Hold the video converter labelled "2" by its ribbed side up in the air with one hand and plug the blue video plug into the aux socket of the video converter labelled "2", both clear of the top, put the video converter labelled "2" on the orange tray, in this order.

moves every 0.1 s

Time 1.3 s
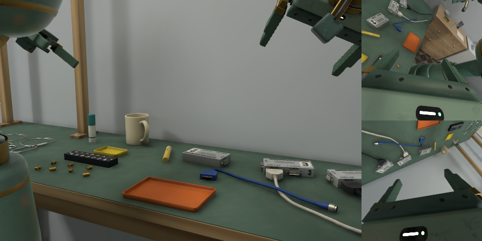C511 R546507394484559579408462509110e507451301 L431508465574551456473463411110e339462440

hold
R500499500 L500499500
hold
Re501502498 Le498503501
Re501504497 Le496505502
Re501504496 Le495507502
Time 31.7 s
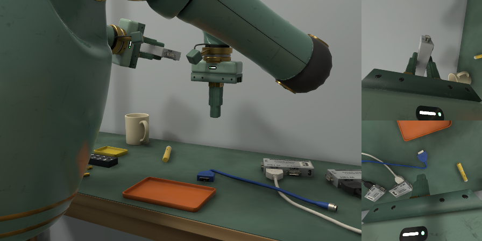C511 R520544463499600503412498547000e548510398 L487506497571518568476597500023e385533460

hold
R498507498499498500540
R495517497498495500540
R492529495497491500540
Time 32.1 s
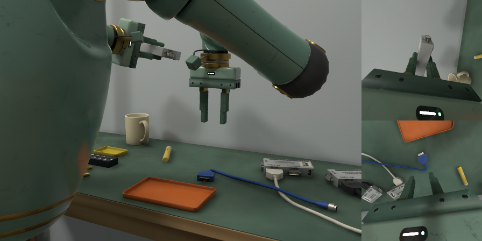C511 R519548462499600501410499543046e547512398 L487506497571518568476597500023e385533460

R490537494497489500521
R490542493497488500500e481530493
R491541494497490500500e479529493
R493538495498493500500
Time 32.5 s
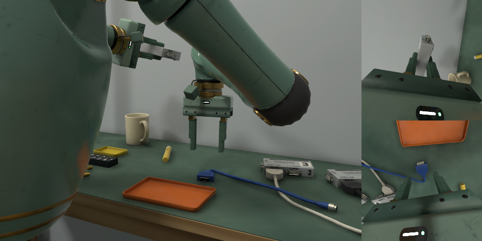C511 R515566460499600495404500528058e540523395 L487506497571518568476597500023e385533460

R496532497499496500500
R499524497
R500515498
R500507499
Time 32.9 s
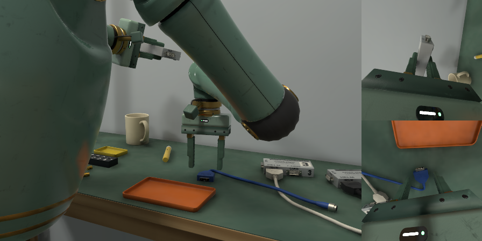C511 R515575459499600495403500526058e535529393 L487506497571518568476597500023e385533460

hold
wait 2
R500500500
R500503500
R500505499
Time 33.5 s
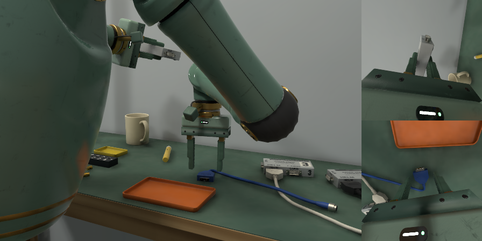C511 R515576459499600495404500526058e534530393 L487506497571518568476597500023e385533460

R500505499
R500505499
R499505499
R499505499
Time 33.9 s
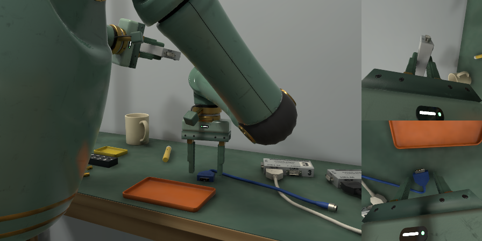C511 R515578459499600495404500526058e534530392 L487506497571518568476597500023e385533460

R500505499
R500505499
R500505499
R500505499
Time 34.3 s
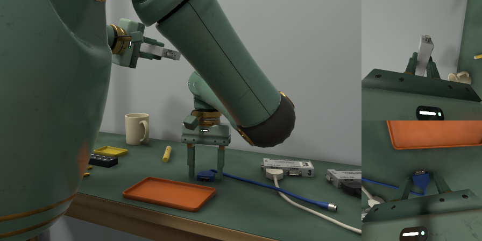C511 R515580459499600495404500526058e533531392 L487506497571518568476597500023e385533460

R500505499
R500504499
R500504499
R500499499
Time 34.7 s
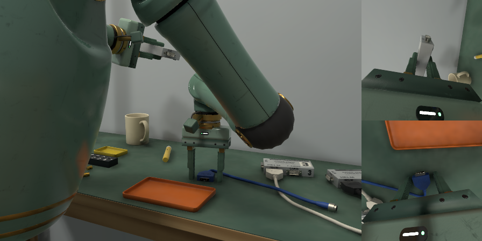C511 R515582459499600495403500526058e532532391 L487505496571518568476597500023e385533460

L500500500
hold
hold
hold
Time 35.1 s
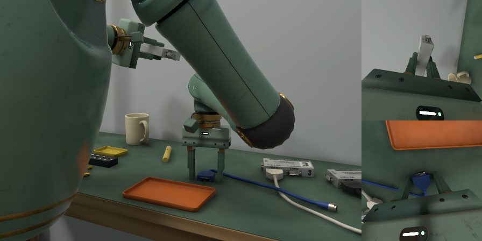C511 R515582458499600495404500526058e533532391 L487506497571518568476597500023e385533460

R500500500
R500500500500500500460
R500499500500500500460
R500499499500500500460
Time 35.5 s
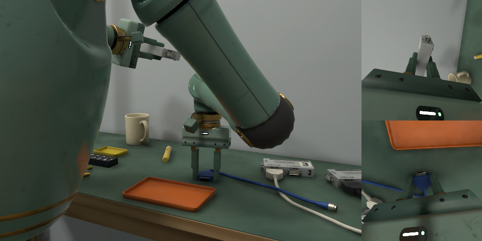C511 R515582459499600495404500526039e533532391 L487506497571518568476597500023e385533460

R500500499500500500490
R500498499500500500490
R499489500500500500490
R500478500
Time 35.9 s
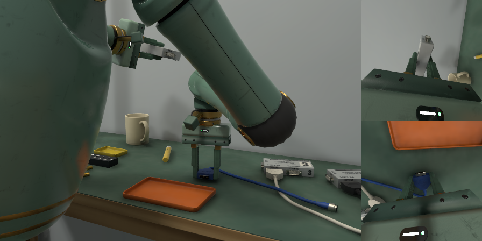C511 R515579458499600495404500526039e533531391 L487506497571518568476597500023e385533460

R501465500501501500500
R502456501501503500500
R504450503502506500500
R507448506502508500500
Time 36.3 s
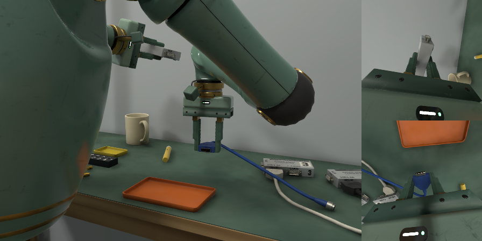C511 R516564459499600497405500530039e541523394 L487506497571518568476597500023e385533460

R510446507503510500500
R511445508504512500500e519466510
R512445508505513500500
R512445508505512499500
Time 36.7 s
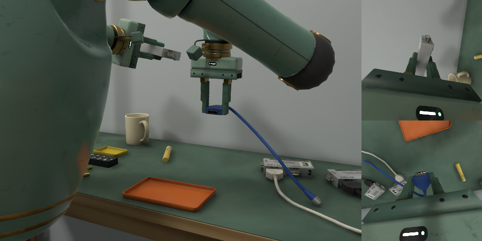C511 R521539463500600505412498547039e549509398 L487506497571518568476597500023e385533460

R511445508505512499500
R510447508504512499500
R510453506504511500500
R508461505503508500500
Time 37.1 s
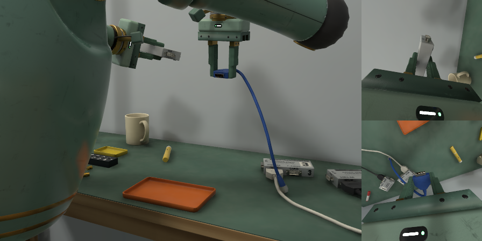C511 R525518466502599511420495560039e554493401 L487506497571518568476597500023e385533460

R505473504503506500500
R503483502
R502491501501502500500
hold
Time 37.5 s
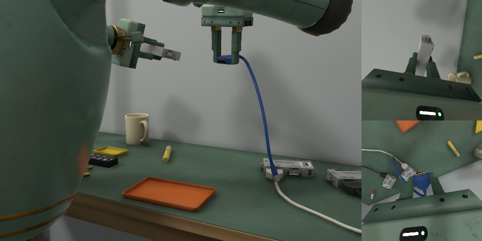C511 R526512467502599513423494564039e556487401 L487506497571518568476597500023e385533460

hold
hold
hold
hold
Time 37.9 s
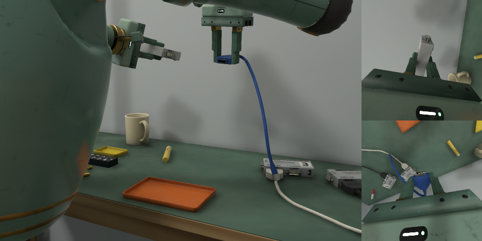C511 R526512467502599513423493564039e556487401 L487506497571518568476597500023e385533460

hold
hold
hold
hold
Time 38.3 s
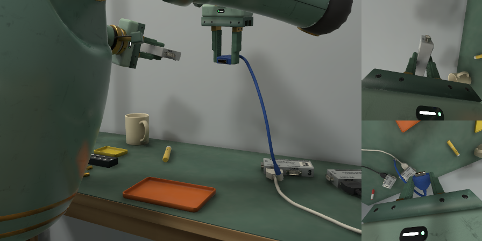C511 R526512467502599513423493564039e556487401 L487506497571518568476597500023e385533460

hold
hold
hold
hold
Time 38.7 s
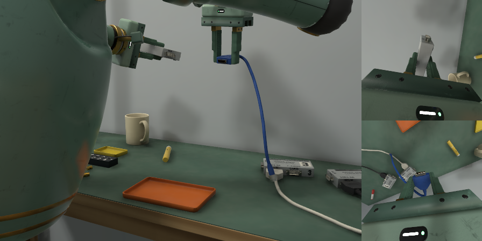C511 R526512467502599513423493564039e556487401 L487506497571518568476597500023e385533460

hold
hold
hold
hold
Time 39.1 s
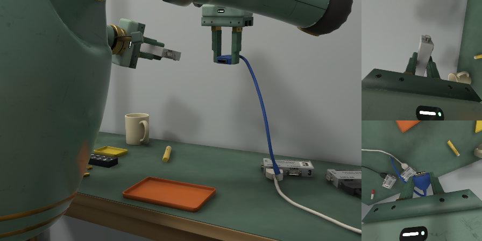C511 R526512467502599513423493564039e556487401 L487506497571518568476597500023e385533460

hold
hold
hold
hold
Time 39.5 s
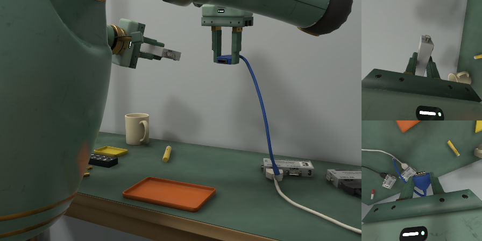C511 R526512467502599513423493564039e556487401 L487506497571518568476597500023e385533460

hold
hold
hold
hold
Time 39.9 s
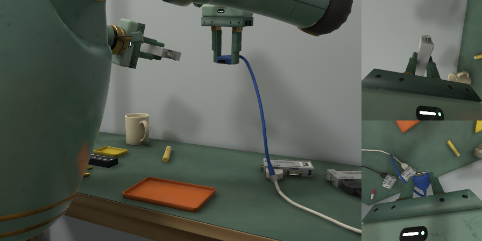C511 R526512467502599513423493564039e556487401 L487506497571518568476597500023e385533460

hold
hold
hold
hold
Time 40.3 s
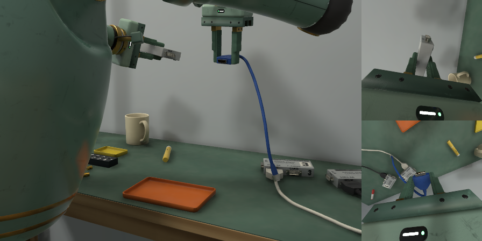C511 R526512467502599513423493564039e556487401 L487506497571518568476597500023e385533460

hold
hold
hold
R498499499499504500500
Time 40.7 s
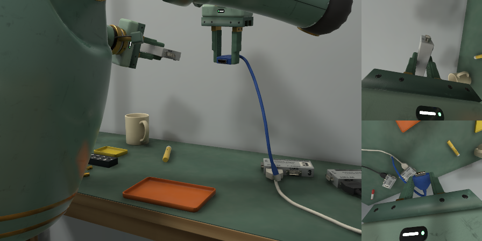C511 R526512467502599513423494564039e556487401 L487506497571518568476597500023e385533460

R496498500498508501500
R493497501498514503500
R491496502497519504500
R489495502496523505500
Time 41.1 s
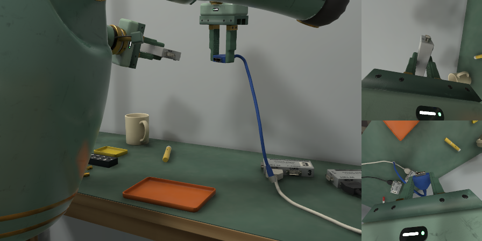C511 R524511467501600509436493577039e555483403 L487506497571518568476597500023e385533460

R488495503496524505500
R488495503496525506500
R488495503496525506500
R488496503496525506500
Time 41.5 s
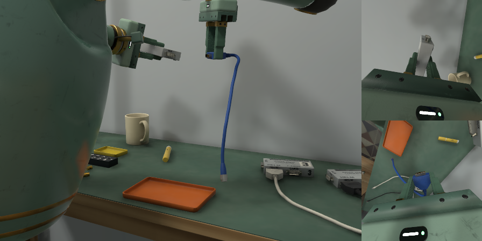C511 R519509469495600504468495595039e554478406 L487506497571518568476597500023e385533460

R487497503496525505500
R487499503496526505500
R487499503496526506500
R488500503496525506500
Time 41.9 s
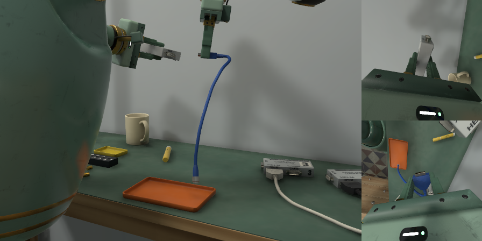C511 R513509471487599501510500600039e553475408 L487506497571518568476597500023e385533460

R488501503496525506500e498500504
R487503503496525505500e498502503
R487503504496525506500
R487503505496525506500
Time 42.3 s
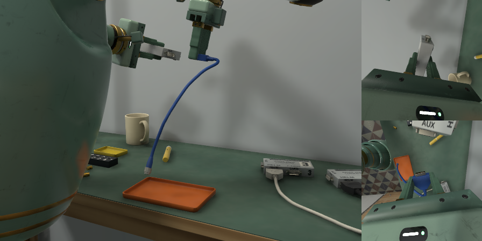C511 R508510473479598501544508589039e552475410 L487506497571518568476597500023e385532460

R487503505496524506500
R486503507496522505500
R486502509497519504500
R484499512498514503500
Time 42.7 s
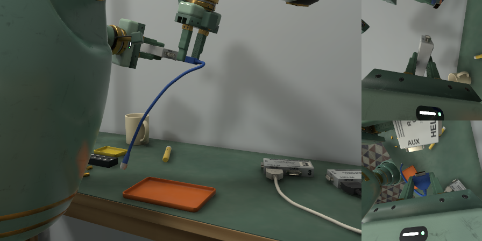C511 R502512476473596503568516572039e551474412 L487506497571518568476597500023e384532459

R484497514499509502500
R486497513
R489497511
R493497506
